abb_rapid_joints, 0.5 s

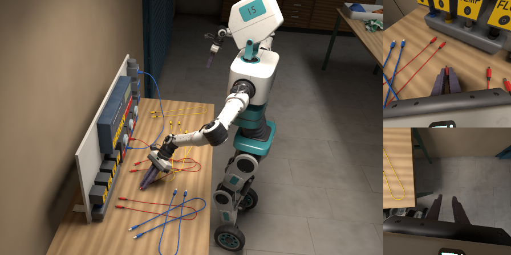R joints 132 90 -127 114 -92 81 -161, 415 -439 191, 25 2 -97, 10 -100 0, 32. L joints 78 89 -117 110 27 -60 112, 383 603 20, 34 55 -77, 85 -52 0, 12. Torso joints 389. Base. Camera -196 1679 1274, 25 -76 -59, -93 -35 6
T_ROB_R: MoveAbsJ [132.0,89.7,-126.7,114.1,-92.2,81.2,-161.1], vmax, fine, tool0;
T_ROB_R: g_MoveTo 32.0;
T_ROB_L: MoveAbsJ [78.2,88.7,-117.1,109.8,26.7,-60.1,112.2], vmax, fine, tool0;
T_ROB_L: g_MoveTo 12.2;
Set_torso [389.0];
Set_base [0.0,0.0,0.0];

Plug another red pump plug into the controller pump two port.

T_ROB_L: MoveAbsJ [80.1,91.9,-113.9,114.7,29.1,-63.7,107.3], vmax, fine, tool0;
T_ROB_L: g_MoveTo 0.2;
Set_base [0.1,0.0,0.0];
